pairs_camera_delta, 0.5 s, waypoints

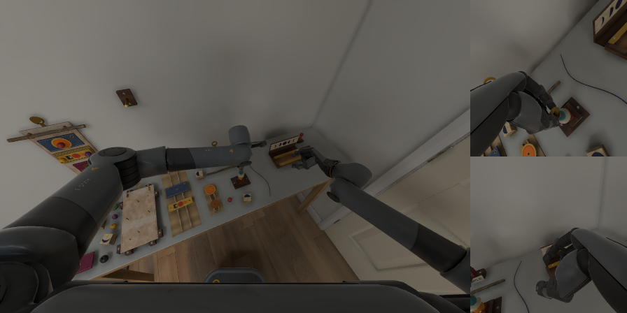R 261 19 677, -68 24 69, 29 -78 56, 21, tips 16 20 123, 26 72 125, 6 44 75, -13 40 66. L 27 41 732, 8 84 54, 18 52 -83, 6, tips 18 -35 125, 25 -62 125, 6 -53 125, -13 -40 67. Base. Head 0 50. Camera 729, 0 -64 -77

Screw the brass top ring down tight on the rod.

R: position x=+0 y=+0 z=+0 grip=+1 thumb thumb_x=+0 thumb_y=+0 thumb_z=+0 index index_x=+0 index_y=+0 index_z=+0 middle middle_x=+0 middle_y=+0 middle_z=+0 ring ring_x=+0 ring_y=+0 ring_z=+0 | L: position x=+1 y=+0 z=+1 rotation rx=+0.4 ry=+13.9 rz=+16.0 grip=-6 thumb thumb_x=+3 thumb_y=-37 thumb_z=-19 index index_x=-2 index_y=+22 index_z=-9 middle middle_x=+0 middle_y=+13 middle_z=-10 ring ring_x=+0 ring_y=+0 ring_z=-5 | base forward=+0 left=+0 turn_left=+0.0 | head pan=+0.1 tilt=-0.2
